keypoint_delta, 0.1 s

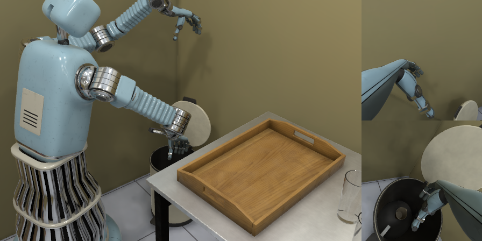R -20 1216 1646, -13 95 -28, 35 31 89, 87, tips 17 37 127, 25 141 128, 6 141 128, -11 140 122, -28 144 106. L 35 654 1774, 0 100 0, -77 0 -64, 108, tips 16 -23 126, 25 -155 127, 6 -155 127, -11 -156 122, -28 -156 103. Camera 1600, 1 53 85, 100 -1 0

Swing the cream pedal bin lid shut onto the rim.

R500500500501502504498499496t500500500i500501500m500499500r500500500l500500500 L500500500
